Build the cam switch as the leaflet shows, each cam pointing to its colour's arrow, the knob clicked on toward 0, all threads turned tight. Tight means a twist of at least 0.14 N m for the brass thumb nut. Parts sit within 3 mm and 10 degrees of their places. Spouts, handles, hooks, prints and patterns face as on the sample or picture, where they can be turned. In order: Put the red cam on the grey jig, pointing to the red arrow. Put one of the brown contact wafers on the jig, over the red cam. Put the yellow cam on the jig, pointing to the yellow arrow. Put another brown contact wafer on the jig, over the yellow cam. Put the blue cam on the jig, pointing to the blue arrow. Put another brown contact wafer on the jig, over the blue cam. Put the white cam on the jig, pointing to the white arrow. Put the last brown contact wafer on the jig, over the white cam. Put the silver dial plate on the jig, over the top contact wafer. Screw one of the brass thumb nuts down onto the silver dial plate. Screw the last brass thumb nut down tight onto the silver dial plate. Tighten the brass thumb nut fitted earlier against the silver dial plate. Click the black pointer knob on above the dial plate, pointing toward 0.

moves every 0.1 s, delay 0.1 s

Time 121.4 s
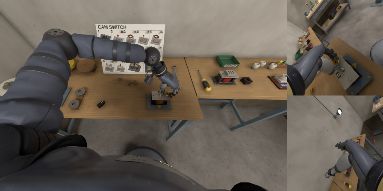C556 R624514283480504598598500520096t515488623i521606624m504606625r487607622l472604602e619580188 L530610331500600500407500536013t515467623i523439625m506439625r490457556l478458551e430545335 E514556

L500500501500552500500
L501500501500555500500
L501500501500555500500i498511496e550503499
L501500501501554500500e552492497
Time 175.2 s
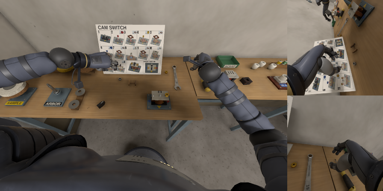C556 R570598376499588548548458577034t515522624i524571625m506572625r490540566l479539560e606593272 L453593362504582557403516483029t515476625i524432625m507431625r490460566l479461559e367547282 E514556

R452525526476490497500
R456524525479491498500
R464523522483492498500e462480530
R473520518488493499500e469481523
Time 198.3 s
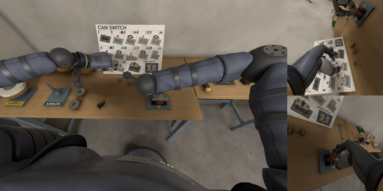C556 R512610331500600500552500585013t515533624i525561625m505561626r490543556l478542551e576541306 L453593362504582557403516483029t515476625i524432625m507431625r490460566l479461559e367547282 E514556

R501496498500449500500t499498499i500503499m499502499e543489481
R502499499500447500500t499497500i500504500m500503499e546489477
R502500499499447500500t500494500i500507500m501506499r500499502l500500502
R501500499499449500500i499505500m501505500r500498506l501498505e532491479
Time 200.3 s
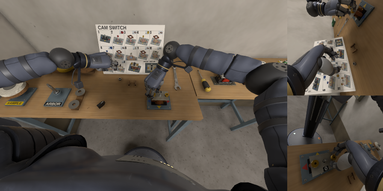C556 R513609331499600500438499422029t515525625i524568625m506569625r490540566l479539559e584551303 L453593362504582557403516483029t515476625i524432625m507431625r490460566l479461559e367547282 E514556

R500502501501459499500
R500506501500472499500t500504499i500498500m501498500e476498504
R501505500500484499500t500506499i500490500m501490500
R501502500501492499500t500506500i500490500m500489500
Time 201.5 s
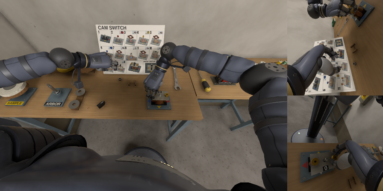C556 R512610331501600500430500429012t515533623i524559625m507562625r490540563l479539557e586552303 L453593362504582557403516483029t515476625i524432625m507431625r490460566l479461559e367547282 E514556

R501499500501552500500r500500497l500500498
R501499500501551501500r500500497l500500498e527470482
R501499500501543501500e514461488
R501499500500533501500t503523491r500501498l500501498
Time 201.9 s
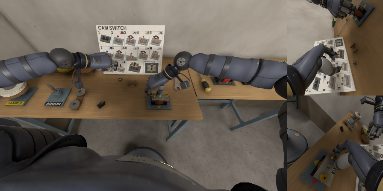C556 R512611331501600500401501489012t515533623i524559625m507562625r490540560l479540554e601545294 L453593362504582557403516483029t515476625i524432625m507431625r490460566l479461559e367547282 E514556

R500499500500527500500e495463497
R501499500500526500500
R501500500500525500500i498489496m498483492r499501499l500501499e493478499
R502500500500526499500e500497499
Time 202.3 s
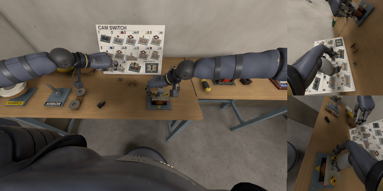C556 R512611331500600500407500536013t514533624i524558625m507563626r491541557l478541552e601529292 L453593362504582557403516483029t515476625i524432625m507431625r490460566l479461559e367547282 E514556

R502500501500527499500
R503501503500528499500t506523490i499493497m498480490r500501499
R504501503500535499500t505523491i499497499m498479490l500500499
R505501504500544499500i499495498m498482492r500502499
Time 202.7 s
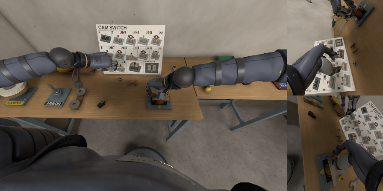C556 R511610330499600499430500571007t517536623i523552622m507565627r490542557l478542551e601530293 L453593363504582557403516483029t515476625i524432625m507431625r490460566l479461559e367547282 E514556

R505501503501550499500t497516493i498492497m499482492e474511518
R505500502500553499500e464507521
R505500501500554499500t496516492i498492497m499481492e459507521
R506501500500553498500e457509519
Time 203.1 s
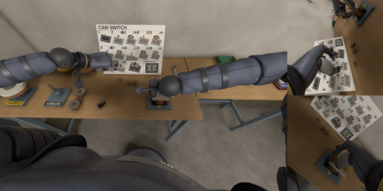C556 R511610330499600500482500598001t522541621i523553623m507563626r490543556l478542551e591536300 L453593362504582557403516483029t515476625i524432625m507431625r490460566l479461559e367547282 E514556

R506500498500546498500
R505500496499533499500t495515494i499493498m497484494
R504500495499518499500t495513495
R504500495499507499500t495512495
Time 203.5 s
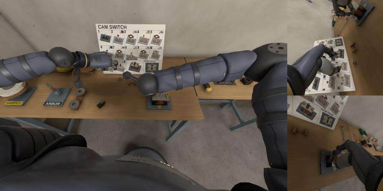C556 R511610331499600500554500584000t523542621i522552623m508562626r490543556l478542551e576540305 L453593362504582557403516483029t515476625i524432625m507431625r490460566l479461559e368547281 E514556

Rt494511496i499494498
R503501494t493507498i499495499m500487495
Rt493505499i500496499m500489496
R503497494t493503499i500498499m500491496r500499501l500500501
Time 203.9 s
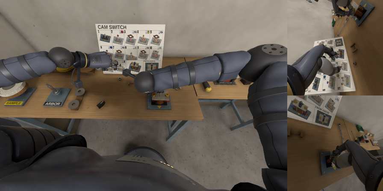C556 R511609332499600500559500581001t524541622i523553624m506561627r490543556l478542551e575541306 L453593362504582557403516483029t515476625i524432625m507431625r490460566l479461559e367547281 E514556

R504489494t492496500i500505500m500497497r500498503l500500503
R504486494t491487502i500512501m500505498r500497508l501498507
Rt491485502i500513500m500507498r500499505l501498504
R502497497500498500500i500510500m500508500r500500503l500499502
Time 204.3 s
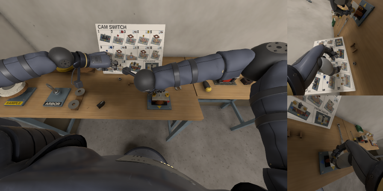C556 R512606331500600500559500581009t519536623i523559625m506561625r490541560l478541554e575539306 L453593362504582557403516483029t515476625i524432625m507431625r490460566l479461559e367547281 E514556

R500500500500494500500i500505500r500500502l500500502
R500500502500481500500e514492495
R500500501500462500500r500500502
R502500499500450500500r500500502l501500501e544489482
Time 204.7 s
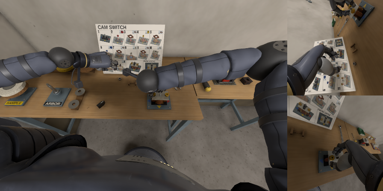C556 R512606331500600500548500588029t515525624i523568625m506569625r490541564l478540558e579538305 L453593362504582557403516483029t515476625i524432625m507431625r490460566l479461559e367547281 E514556

R503500499500446500500
R501499500500446501500l500500501e543495476
R500500500500448501500l500499501
R500499501501453501500e522484482
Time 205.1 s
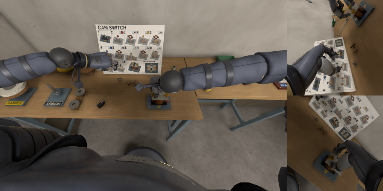C556 R512606331501600499483501598029t515524624i523569625m506569625r490541565l479540559e596534297 L453593362504582557403516483029t515476625i524432625m507431625r490460566l479461559e367547282 E514556

R500499501500462501500
R500499501500469501500
R500500501500472501500
R501499502500472500500
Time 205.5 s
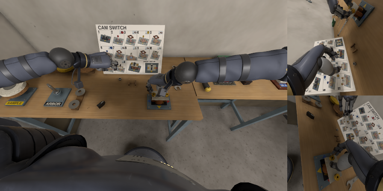C556 R512606331501600499423501564029t515524624i523569625m506569625r490540566l478539560e602529291 L453593362504582557403516483029t515476625i524432625m507431625r490460566l479461559e367547282 E514556

R500500501500472500500e507525501
R500500500500471500500e508545503
R501500500500471501500e505551503
R501500500500466501500
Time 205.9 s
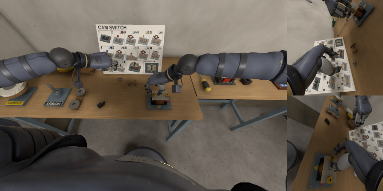C556 R512606331501600499404501528029t515524624i523569625m506569625r490540566l478539560e604538292 L453593362504582557403516483029t515476625i524432625m507431625r490460566l479461559e367547282 E514556

R500501500501458500500
R498500501501452500500
R498500501500449500500
R499500500500447500500e456507523
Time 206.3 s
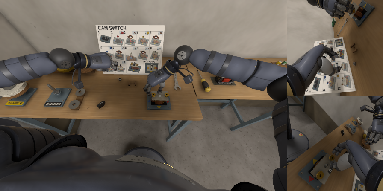C556 R512606332500600500405500469029t515524624i523569625m506569625r490540566l478539560e598552296 L453593362504582557403516483029t515476625i524432625m507431625r490460566l479461559e367547282 E514556

R500500500501445500500
R500500500501445499500e449495520
R499501500501445499500
R499503500501451499500
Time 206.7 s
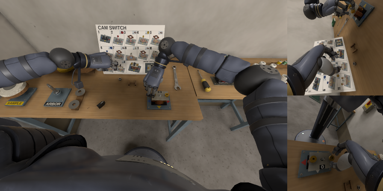C556 R512606332499600500447499415029t515524624i523569625m506569625r490540566l478539560e579554305 L453593362504582557403516483029t515476625i524432625m507431625r490460566l479461559e367547282 E514556

R500511500500465499500e470499506
R501514500501478498500t500507500i500494500m500494500
R502509500501488499500t500505500i500496500m500496500
R501503500501497500500t501510498i500496499m500496499r500500499l500500499
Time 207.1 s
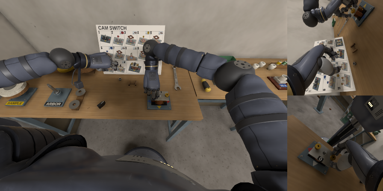C556 R512610331500600500510500401026t515526625i523567625m506568625r490540566l478539560e566554308 L453593362504582557403516483029t515476625i524432625m507431625r490460566l479461559e367547282 E514556

R500500501500508500500t500504500i500495500m500495500r500500501l501500500
R500500500500521499500t500498500i500496500
R501500500500538499500i500502500m500496500r500500501e530504493
R502500500500549500500t501508498i499497499m500498499r500500499
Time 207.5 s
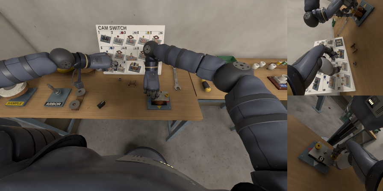C556 R512611332500600500499500400017t515531624i524563626m506562625r490540566l479539559e568555308 L453593362504582557403516483029t515476625i524432625m507431625r490460566l479461559e367547282 E514556

R502500501500554501500t502519494i499491497m500494496r500500497l500500498e548504486
R502500500500555501500t503527490i498486496m499488494l500500497
R501500500500555500500t504526490m499487494r500500497e550498478
R501500499500554500500i498487495r500500497l501501497
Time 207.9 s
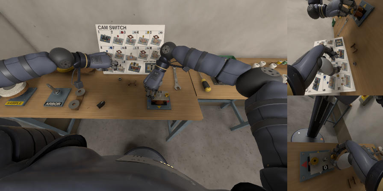C556 R512611332500600500430500429013t514533623i524562625m506561625r490540564l479539558e586556302 L453593362504582557403516483029t515476625i524432625m507431625r490460566l479461559e367547282 E514556

R501500499501554500500r500500497
R500499499501550501500i497487495r500500497l501501498e530471482
R500499499501540501500r500500497l500500498e515456490
R500500499500532500500e501447496
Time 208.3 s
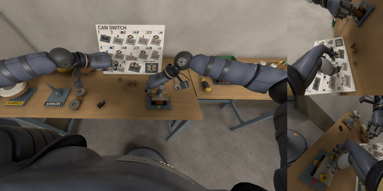C556 R512611332501600500400501499012t514534624i525562625m505560624r490540560l479540555e602550293 L453593362504582557403516483029t515476625i524432625m507431625r490460566l479461559e367547282 E514556

R500499500500529500500t504523491m501491496r500501497l500500498e493450498
R500499499500527500500t504517494i498490497m501494497
R500500499500526500500t503517494l500501499e495480499
R500500499500526500500t503518494m500493497r499501499l500501499
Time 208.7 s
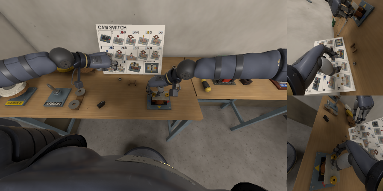C556 R513611331501600500410501543012t515533624i524562625m506560624r490541557l479540552e601529292 L453593362504582557403516483029t515476625i524432625m507431625r490460566l479461559e367547282 E514556

R500500499500526500500t504521492i498488496m500491496
R499500499500529500500t504524490i497485495m499489495r500501499l500501499
R499500499500537500500r500502499
R499499499500545500500t504524490m500489495e484515514
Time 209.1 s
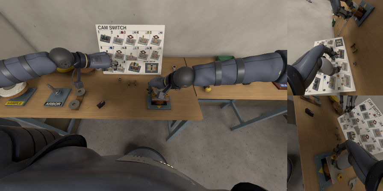C556 R513611331501600500433501574012t515534624i524562625m506561624r490542556l478541551e601531293 L453593362504582557403516483029t515476625i524432625m507431625r490460566l479461559e367547282 E514556

R499499500500550500500
R499500500500553500500e462510522
R500500501500555499500
R502500501500554499500t511524491e453510520
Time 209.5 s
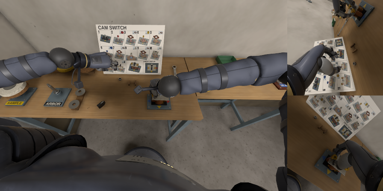C556 R512610331499600500497500600012t509535623i525560625m506563625r490543556l478542551e590537300 L453593362504582557403516483029t515476625i524432625m507431625r490460566l479461559e367547282 E514556

R503500500500542499500t512524490i497490496m499484493
R502500499500527500500 L502500500
R501500499500514500500t505525489m500487494
Rt501525490i497486495m501489496
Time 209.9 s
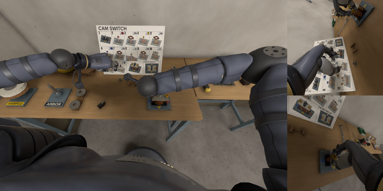C556 R512612331500600500556500583012t518534624i524561625m505560624r490543556l478542551e576542306 L453594362504582557403516483029t515476625i524432625m507431625r490460566l479461559e367547282 E514556

hold
hold
R501497500499496500500t499520493i498489496m500491496
R501495500499488500500t500508498i499496499m500496499
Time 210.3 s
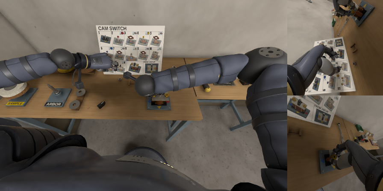C556 R512611331500600501559500581012t519534624i524561625m506561625r490543556l478542551e575543307 L453594362504582557403516483029t515476625i524432625m507431625r490460566l479461559e367547282 E514556

R502495500500471500500t500499500i500501500m500501500
R502496500500455501500t500499500i500502500m500502500e539484484
R502497500500447501500t500498499i500503500m500503499e545485479
R501498500500445500500t500497500i500504500m500504500
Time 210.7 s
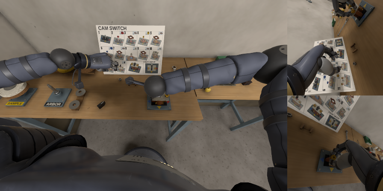C556 R512610331500600499523501597016t519531624i524563626m506562626r490543556l478542551e585538303 L453593362504582557403516483029t515476625i524432625m507431625r490460566l479461559e367547282 E514556

R501499500501447500500t498494500i499506500m500506500r500499502l500499501e539492477
R500501500500450501500t497495500i499504500r500498506l501498505
R500500501500458501500t497497500r500498504l500499504e516484486
R500499501500468501500t498499500r500497504l500499503e504478492
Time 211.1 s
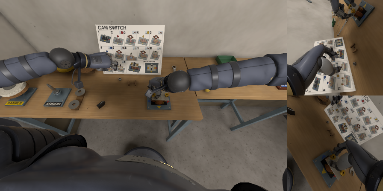C556 R513609331501600500447501585027t518526624i524569626m506568625r490542558l478540553e600533294 L453593362504582557403516483029t515476625i524432625m507431625r490460566l479461559e367547282 E514556

R500499500500473501500r500498504l500500502
R500500500499475501500t499500500
R500500502500475500500l501500502e500504501
R500500502501474500500r500500502e509528501
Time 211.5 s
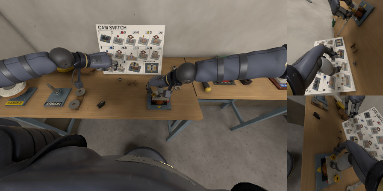C556 R513609331500600499416501554029t516525624i523569626m506569625r490539564l478540556e600526292 L453593362504582557403516483029t515476625i524432625m507431625r490460566l479461559e367547282 E514556

R500500500500473500500l500500502e511545502
R500500500500473500500r500501501l500500502e508549502
R500500500500469500500r500501501e499550504
R500501500500460500500
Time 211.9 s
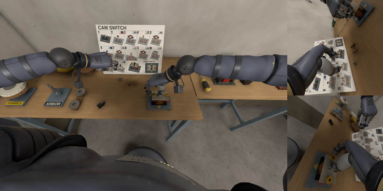C556 R512609332500600500402500518029t515525624i523569626m506569625r490540566l478540559e603542292 L453593362504582557403516483029t515476625i524432625m507431625r490460566l479461559e367547282 E514556

R499501500500452500500
R499500501500448500500
R499500500500446500500
R498500499500445500500e451503522
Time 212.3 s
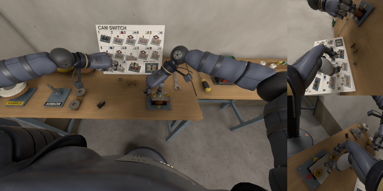C556 R512609332500600500411500453029t515525624i523569626m506569625r490540566l478540559e594555299 L453593362504582557403516483029t515476625i524432625m507431625r490460566l479461559e367547282 E514556

R498500499501445500500
R499500500501445499500e450492516
R500501500501450499500
R500503500501463499500
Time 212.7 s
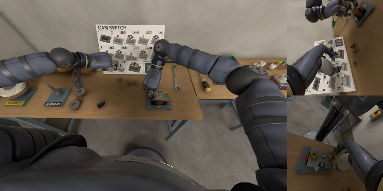C556 R512609331499600500473499404029t515525624i523569626m506569625r490540566l478540559e574555306 L453593362504582557403516483029t515476625i524432625m507431625r490460566l479461559e367547282 E514556

R501506500501477498500t500505500i500493500m500494500
R501504500501487499500t500506500
R501501500500496499500t500507499i500496499m500496499r500500499
R501501500500507499500t501515496i499492497m500493497r500500497l500500498
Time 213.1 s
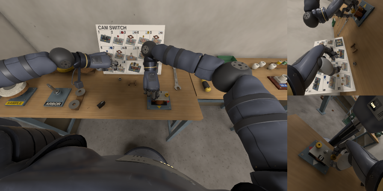C556 R511610331500600500513500401020t515529624i523565626m506565626r490540566l478540559e565555308 L453593362504582557403516483029t515476625i524432625m507431625r490460566l479461559e367547282 E514556

R500501501500520500500t502520493i499490496m500491496l501500497e513500498
R501500500501536500500t501512496i499493498m500495498r500500497
R502500500501548500500t502510497m500497499r500500497l501501498
R502500500500553501500t502512496i498493498m499496498r500500497l500500498e546505487
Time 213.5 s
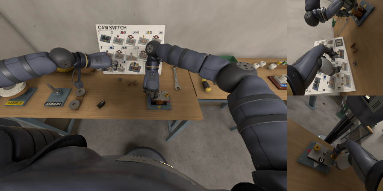C556 R512611332501600500484500401013t514533623i524563625m506561624r490540563l479540557e571555307 L453593362504582557403516483029t515476625i524432625m507431625r490460566l479461559e367547282 E514556

R502500500500554501500t503515495i499492498m499495498r500500497l500500498
R501500500500555500500t504517494i499491497m500493497r500500497l500500498e549500479
R501500500500555500500t504518494i498490497l500501498
R501500500500554501500r500501498l500501498e542486477
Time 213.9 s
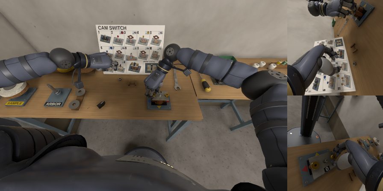C556 R512611332501600500418501443013t514533623i524562625m506561624r490540559l479540554e590557300 L453593362504582557403516483029t515476625i524432625m507431625r490460566l479461559e367547282 E514556

R501500499501551501500t505519493i498490497m500492497l500501498e531471482
R501500499501541500500r500501498e518458488
R500500499501532500500e504452495
R500500499500528500500e495452498
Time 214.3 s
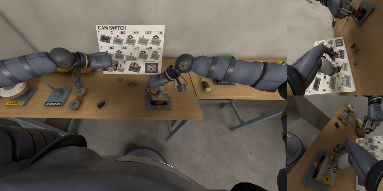C556 R512611332500600500400500506013t514534623i524563625m506561624r490541558l478541552e603545293 L453593362504582557403516483029t515476625i524432625m507431625r490460566l479461559e367548282 E514556

R500500499500527500500i497488496r499502499e494461498
R500500499500527500500e494478499
R500500498500527500500
R500500498500527500500
